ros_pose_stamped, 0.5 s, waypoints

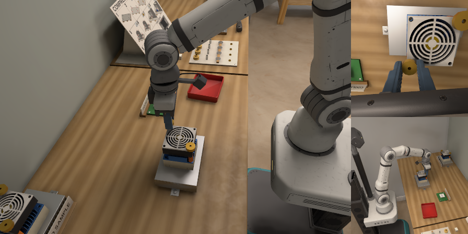R 495 189 148, 0 0 -100, -18 98 0, 23. Camera 324 642 650, 22 -67 -71, -96 -26 -6
pose: {position: {x: 0.4949, y: 0.1892, z: 0.1481}, orientation: {x: 0.090, y: -0.996, z: 0.001, w: 0.002}}
gripper: {position: 0.0231}

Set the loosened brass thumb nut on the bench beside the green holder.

pose: {position: {x: 0.4960, y: 0.1827, z: 0.1694}, orientation: {x: 0.042, y: -0.999, z: 0.001, w: 0.003}}
gripper: {position: 0.0153}
